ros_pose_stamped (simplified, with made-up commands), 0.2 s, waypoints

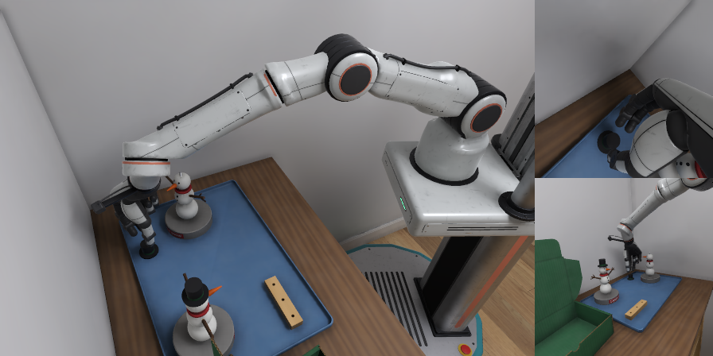R 834 136 81, -12 13 -98, 68 -71 -17, 42, tips 22 35 177, 33 98 178, 9 99 177, -14 57 94, -30 55 85. Base. Camera 544 743 814, -2 -74 -67, -100 2 1
pose: {position: {x: 0.8339, y: 0.1362, z: 0.0812}, orientation: {x: -0.924, y: -0.372, z: 0.031, w: 0.082}}
gripper: {position: 0.0420}
thumb: {thumb_x: 0.0217, thumb_y: 0.0348, thumb_z: 0.1769}
index: {index_x: 0.0333, index_y: 0.0975, index_z: 0.1775}
middle: {middle_x: 0.0089, middle_y: 0.0986, middle_z: 0.1775}
ring: {ring_x: -0.0138, ring_y: 0.0569, ring_z: 0.0941}
little: {little_x: -0.0296, little_y: 0.0554, little_z: 0.0847}
base: {forward: 0.0000, left: 0.0000, turn_left: 0.000}

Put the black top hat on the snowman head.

pose: {position: {x: 0.8339, y: 0.1362, z: 0.0512}, orientation: {x: -0.924, y: -0.373, z: 0.032, w: 0.082}}
gripper: {position: 0.0417}
thumb: {thumb_x: 0.0217, thumb_y: 0.0369, thumb_z: 0.1769}
middle: {middle_x: 0.0087, middle_y: 0.0991, middle_z: 0.1780}
ring: {ring_x: -0.0139, ring_y: 0.0569, ring_z: 0.0942}
little: {little_x: -0.0305, little_y: 0.0564, little_z: 0.0837}
base: {forward: -0.0005, left: 0.0003, turn_left: 0.000}
